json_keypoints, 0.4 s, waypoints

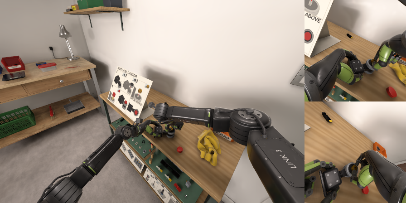R 584 -129 48, 0 1 -100, 59 -81 -1, 7, tips 18 32 106, 18 61 108, 7 45 63, -10 43 56, -22 42 51. L 594 -55 30, -8 -82 -56, -99 11 -3, 45, tips 19 -17 124, 25 -78 125, 8 -77 125, -10 -43 56, -22 -41 51. Base. Camera 108 -2 575, 83 -2 -56, -3 -100 0
{"right": {"points": [583.8, -130.2, 168.3, 576.5, -117.9, 48.4, 592.1, -139.4, 48.2], "thumb": [17.7, 31.6, 106.5], "index": [18.3, 61.4, 108.1], "middle": [6.6, 44.8, 62.8], "ring": [-10.3, 43.2, 56.3], "little": [-22.0, 41.9, 51.0]}, "left": {"points": [603.5, 44.1, 96.7, 562.0, -51.2, 28.5, 626.5, -58.5, 30.5], "thumb": [19.3, -17.4, 124.1], "index": [24.7, -77.6, 125.5], "middle": [8.1, -77.1, 125.0], "ring": [-10.0, -42.8, 55.6], "little": [-21.8, -41.3, 50.7]}, "base": [0.0, 0.0, 0.000]}

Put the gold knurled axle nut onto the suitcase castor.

{"right": {"points": [583.9, -127.3, 164.7, 584.7, -111.1, 44.9, 582.7, -140.8, 44.5], "thumb": [17.6, 27.9, 107.0], "index": [17.3, 64.4, 108.1], "middle": [6.6, 44.8, 63.7], "ring": [-10.4, 43.3, 56.4], "little": [-21.8, 41.9, 51.8]}, "left": {"points": [602.5, 44.3, 82.0, 566.7, -50.7, 13.3, 616.4, -56.4, 13.6], "thumb": [21.5, -70.4, 99.1], "index": [21.1, -48.4, 116.5], "middle": [5.7, -49.3, 115.3], "ring": [-10.1, -42.6, 55.6], "little": [-21.4, -41.3, 50.8]}, "base": [0.2, 0.1, 0.000]}
